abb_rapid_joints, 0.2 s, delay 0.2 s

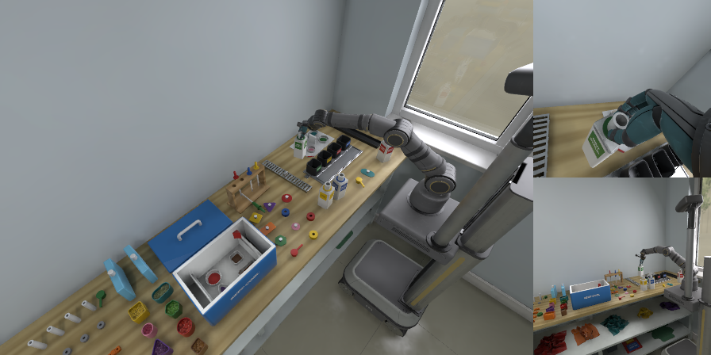R joints -19 44 -6 57 -28 49 83, 684 114 206, 24 22 -94, 68 -73 0, 20, tips 13 22 104, 20 55 106, 5 56 104. Torso joints 581. Base. Camera 17 953 1059, 51 -44 -74, -71 -71 -6
MoveAbsJ [-19.1,44.0,-6.2,57.4,-27.6,48.6,82.5], vmax, fine, tool0;
g_MoveTo 20.4;
Set_thumb [12.5,22.3,104.4];
Set_index [19.9,54.6,105.7];
Set_middle [4.7,56.0,104.4];
Set_torso [580.8];
Set_base [0.0,0.0,0.0];

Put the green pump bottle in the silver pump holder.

MoveAbsJ [-28.9,28.8,-10.9,79.8,-36.4,53.9,102.9], vmax, fine, tool0;
g_MoveTo 5.5;
Set_thumb [14.7,38.8,99.7];
Set_index [18.4,44.7,102.8];
Set_middle [4.6,49.6,102.3];
